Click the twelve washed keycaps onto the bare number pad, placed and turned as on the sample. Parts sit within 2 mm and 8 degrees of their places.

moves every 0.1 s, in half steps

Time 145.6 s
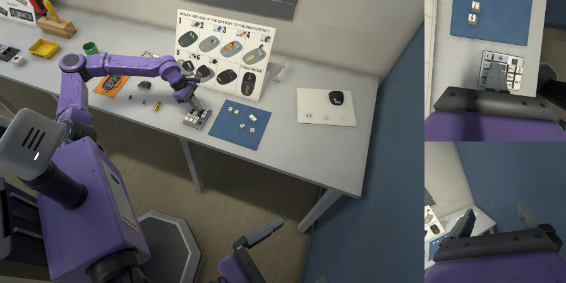C559 R531618272587507549549495413094e475681196 L476719428545586477454500411000e367665439

L528470490499484499500
L556454480498468493523
L579456472497454492500
L593468465498446490500e568470505
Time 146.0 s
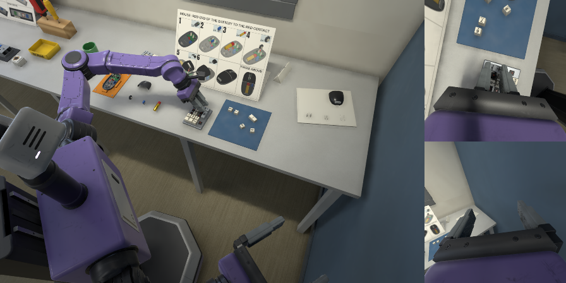C559 R531618273587507549549494413094e475681196 L483714425550585483467500405023e372662440

L600482463498442487500e581472503
L600492463498440487500
L600496460499440486500
L603500460501438484500
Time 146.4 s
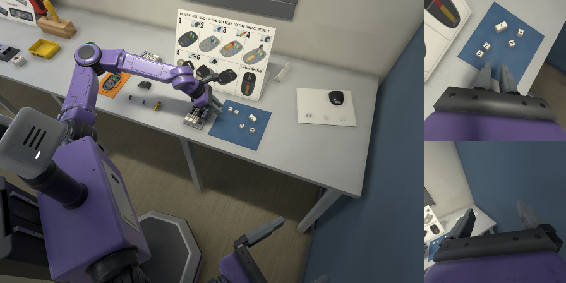C559 R531618273587507549549494413094e475681196 L499712419557582500501500400023e387656439

L608510457502436486500
L608522457503434484500
L593540462504444487500
L568552472504458490500
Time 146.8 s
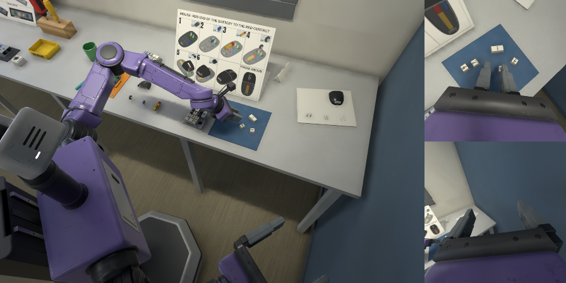C559 R531618273587507548549495413094e475681196 L517715412559578523536500407023e410652433

L539550484503476494500
L517542493
hold
L499512501
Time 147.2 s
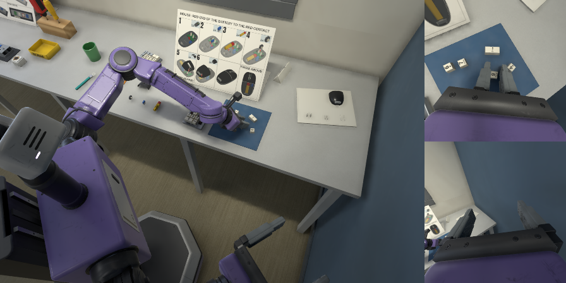C559 R531618273587507549549494413094e475681196 L522722410558576529546500411023e418654429

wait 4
L500500500
hold
hold
L500500500500500500487
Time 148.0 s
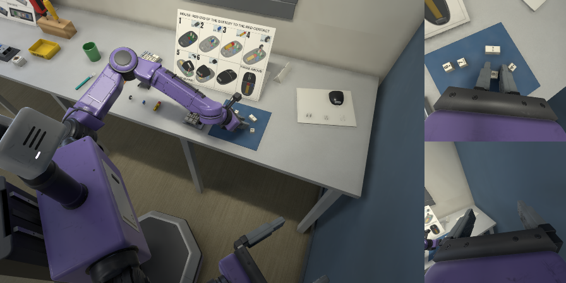C559 R531618273587507549549495413094e475681196 L521723410558576529546500411023e418655429

hold
hold
hold
L500494500500500500495
L500480500
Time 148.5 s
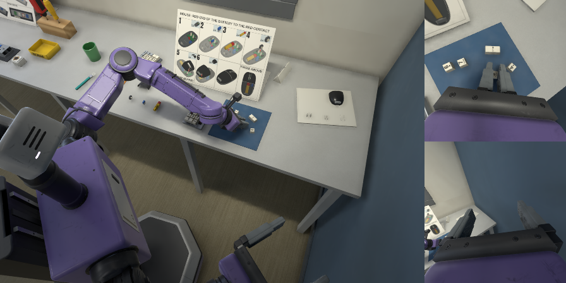C559 R531618273587507549549494413094e475681196 L521723410558576530546500411015e418655429

L488458505501508499504
L468436512500520500500
L440432525500540500500
L410444535499558501500
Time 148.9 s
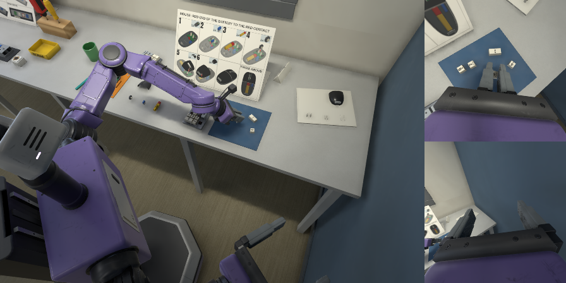C559 R531618272587507549549495413094e475681196 L515713412562576521533500405015e410652433

L395464540500568500500
L393480539499570499500
L403492534499566499500
L411498530499560499500
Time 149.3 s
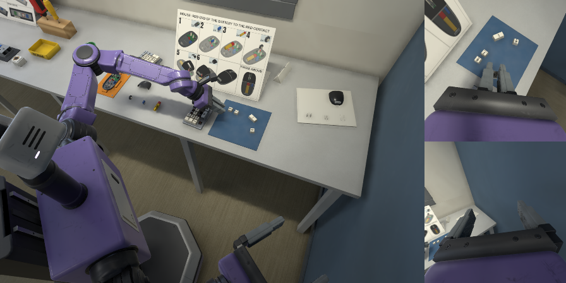C559 R531618273587507549549494413094e475681196 L498710419565576496495500400015e383657440

L417502527500556500500
L418506529500554500500
L425512527500550500500
L433520524499544499500
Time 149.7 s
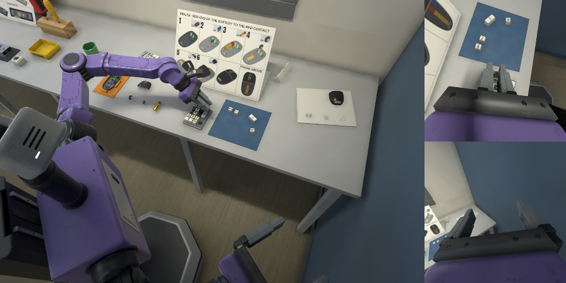C559 R531618273587507549549494413094e475681196 L485711424562575478465500406015e368664439

L450526517500534500500
L468530512499522501500
L485526505
hold
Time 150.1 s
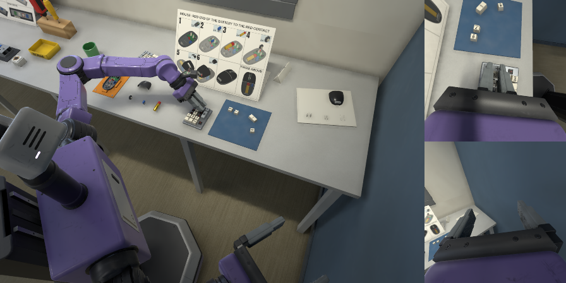C559 R531618273587507549549494413094e475681196 L480715425558575470454500411015e364667438

hold
hold
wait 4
L500506500
L500514503
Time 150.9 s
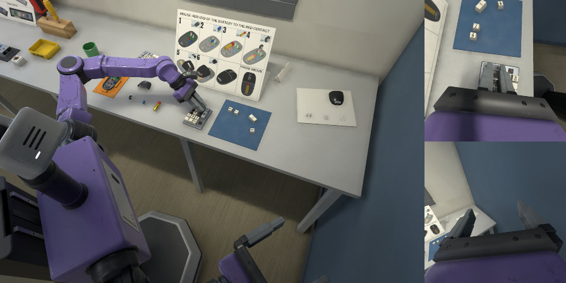C559 R531618273587507549549494413094e475681196 L479716425558576470454500411015e364667438

L500518503
L501516501
L500512500
hold
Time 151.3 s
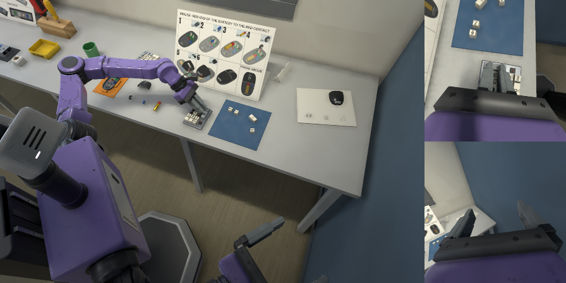C559 R531618273587507549549494413094e475681196 L480718426558576469454500411015e364667439

hold
hold
L500500500500500500510
L500500500500500500503
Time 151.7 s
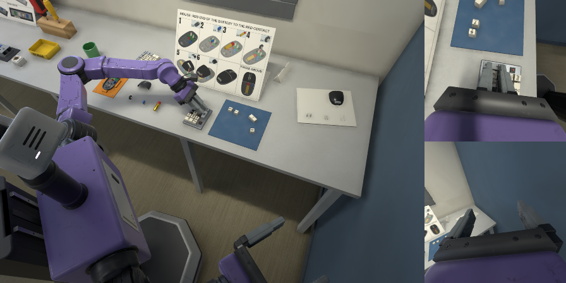C559 R531618273587507549549494413094e475681196 L479719425558576469454500411025e364667439

hold
L500494500
L499488499
L499486499
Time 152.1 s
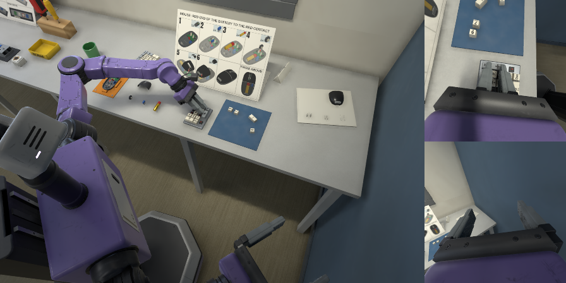C559 R531618273587507549549494413094e475681196 L479718426558576470454500411018e364667438

hold
L500496500
hold
L500498500500500500482
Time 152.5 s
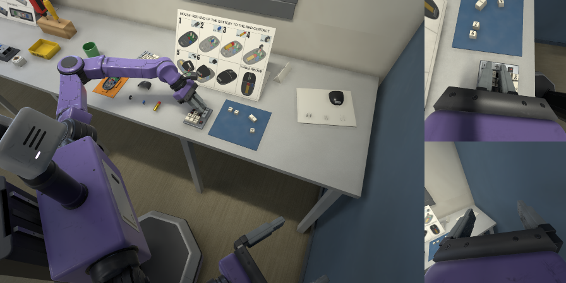C559 R531618273587507549549494413094e475681196 L479717426558576469454500411018e364667438

hold
L500500500
hold
L500506500
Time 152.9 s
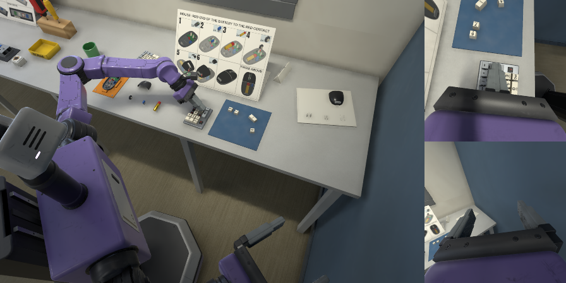C559 R531618273587507549549494413094e475681196 L479717426558576470454500411000e364667438

L500514500
L500520500
L500522500
L500520500
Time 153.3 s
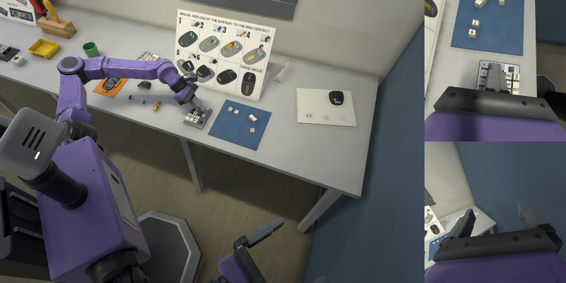C559 R531618272587507549549495413094e475681196 L479719425558575470454500411000e364667439

hold
hold
hold
L501506501
L504494501500498503500
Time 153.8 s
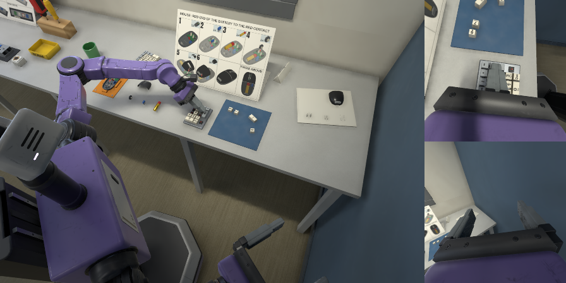C559 R531618272587507549549495413094e475681196 L479719426559575470454500411000e364668438

L523476499500488503500
L544460496500476500540
L565458491500462500540
L579468490501454499523
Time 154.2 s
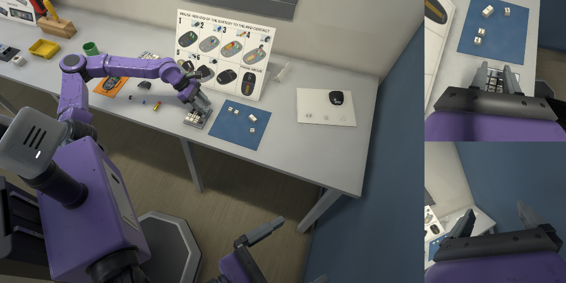C559 R531618273587507549549494413094e475681196 L485714425561576476464500407040e368665439

L587480489501448499500
L592486491500446497500e589462502
L594492491499444499500e602464497
L599496489499440499500
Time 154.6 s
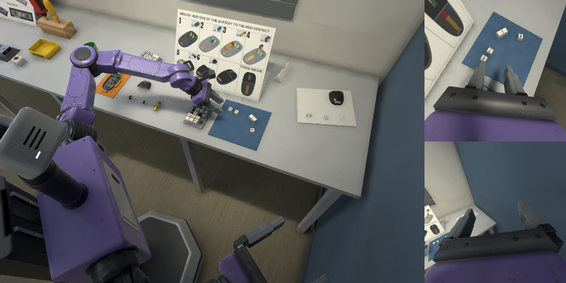C559 R531618273587507549549494413094e475681196 L500712424565576496494500400042e382658440

L610500488501434499500
L621506488501426499500
L627514487503422497500
L621526485503424497500
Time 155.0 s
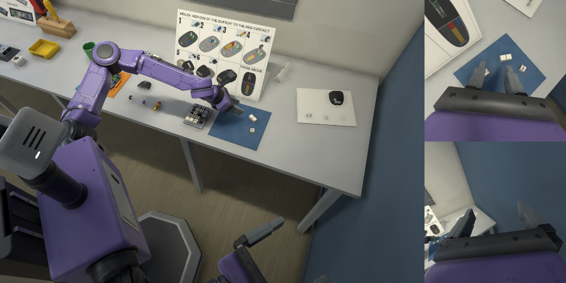C559 R531618273587507548549494413094e475681196 L519713422561576521533500406042e407652434

L596538486503440497500
L564550488501460496500
L532548494500478497500
L511538499
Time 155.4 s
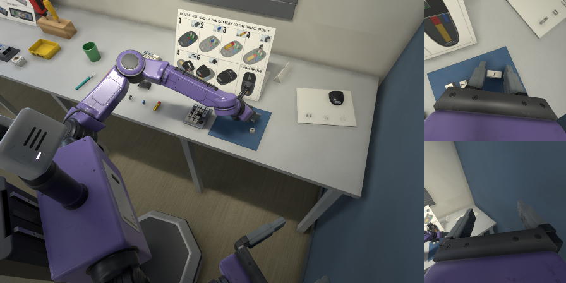C559 R531618272587507548549495413094e475681196 L532720419554575538558500418042e426654424

L501522501
hold
L500504500
hold
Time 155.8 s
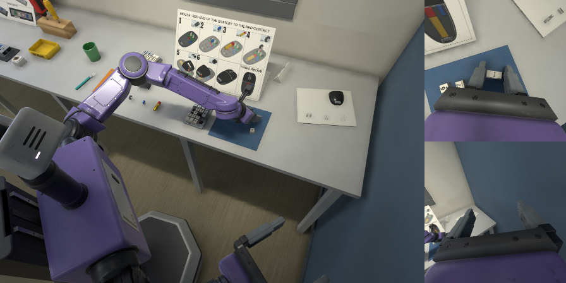C559 R531618273587507549549495413094e475681196 L533723420554575539559499419042e427655423

hold
hold
hold
L500500500501500501488
hold
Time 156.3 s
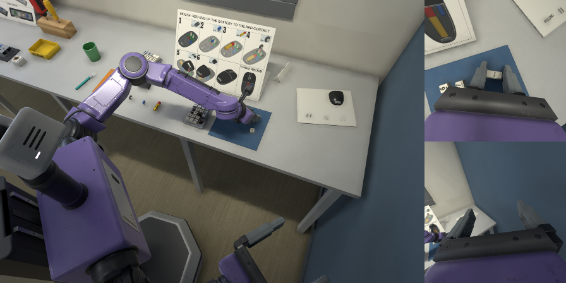C559 R531618273587507549549494413094e475681196 L533723420553575539559500419034e427655423

hold
hold
L500494500
L500480500500500500494
L486460498499508499500
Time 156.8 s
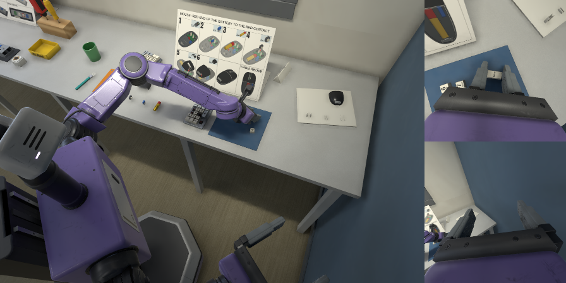C559 R531618273587507549549494413094e475681196 L533722420553575539559500419034e428655423

L463438496499522499500
L429434493500542500500
L392444489500564500500
L367464483500578500500
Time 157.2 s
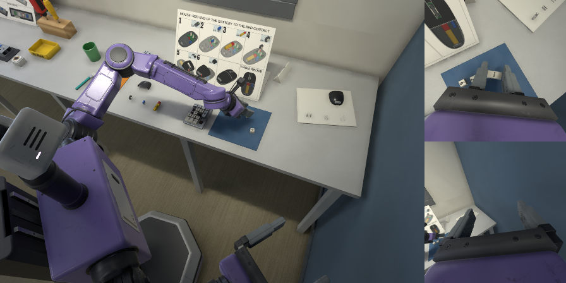C559 R531618273587507549549495413094e475681196 L523712419560575528542500409034e413650431

L356480481500584500500
L361490478499582501500
L373498480499576501500
L386502481499570501500
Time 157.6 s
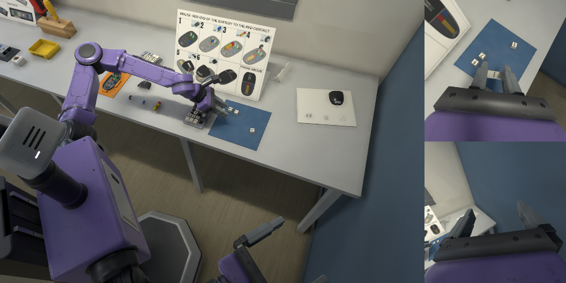C559 R531618273587507549549494413094e475681196 L502709416566575502502501400034e384656439

L394508483499564499500
L404514484499558499500
L416520486499550499500
L437524489499538501500
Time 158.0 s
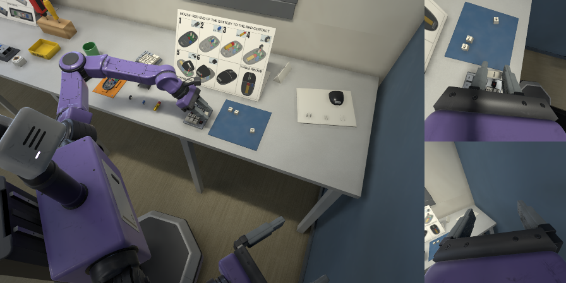C559 R531618273587507549549494413094e475681196 L483711414562575476464501407034e366665439

L460528494499524501500
L481524497
L493516499
L497508500
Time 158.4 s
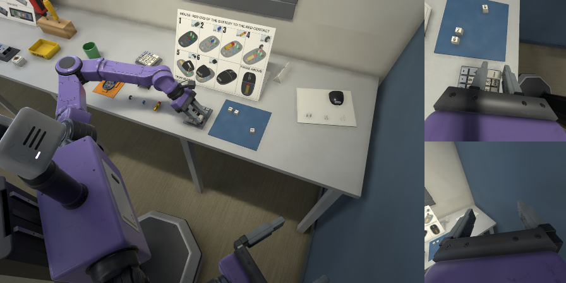C559 R531618273587507549549494413094e475681196 L478715413559575469454500411034e363667438

hold
hold
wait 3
L503500503500498500500
L506502505500496500500
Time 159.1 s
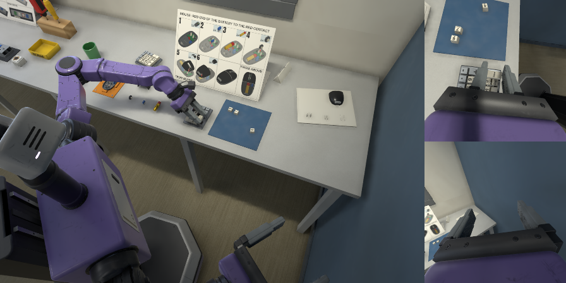C559 R531618273587507549549494413094e475681196 L478715413559575469454500411034e363667438

L507508504
L504512501
L501514501
L500514500
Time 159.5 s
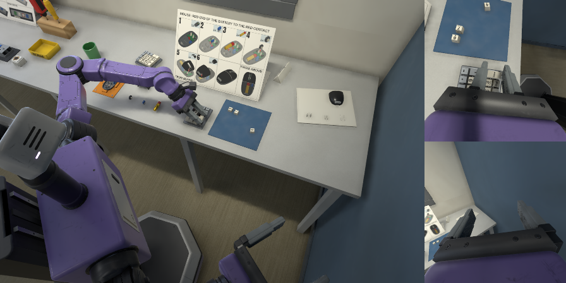C559 R531618273587507549549494413094e475681196 L479717413559575470456500410034e363667438

L500512500
L500508500
hold
hold
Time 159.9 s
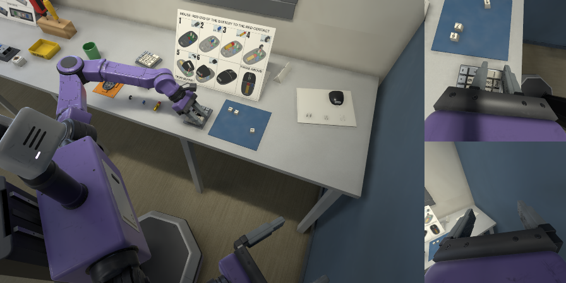C559 R531618273587507549549494413094e475681196 L479719413559575470456500410034e364667438

hold
L500500500500500500510
L500500500500500500503
L500498500
L500494500
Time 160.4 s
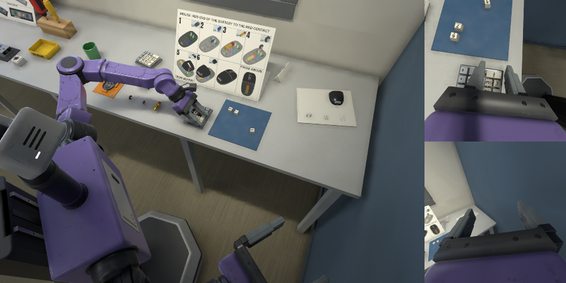C559 R531618273587507549549494413094e475681196 L479719413559575470456500410044e363667438

L500488500
L499488501
L499490501
hold
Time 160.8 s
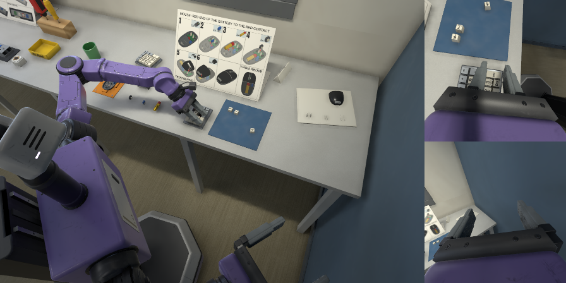C559 R531618273587507549549494413094e475681196 L479717414559575470456500410037e363667438

hold
hold
L500500500500500500463
hold
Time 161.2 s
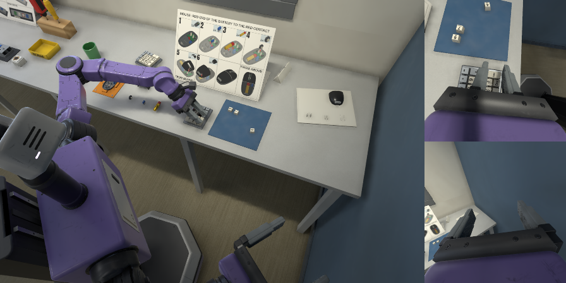C559 R531618273587507549549494413094e475681196 L479717414559575470456500410016e363667438

hold
hold
L500504500
L500514500
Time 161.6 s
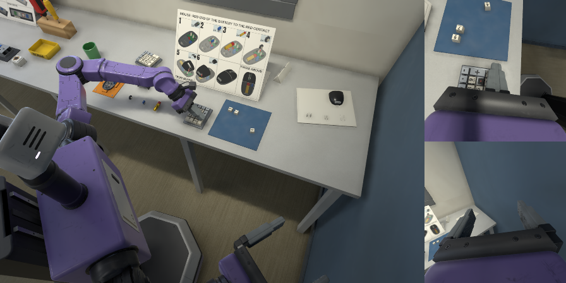C559 R531618273587507549549494413094e475681196 L479717414559575470456500410000e363667438

L500520500
L500524500
L500520500
hold
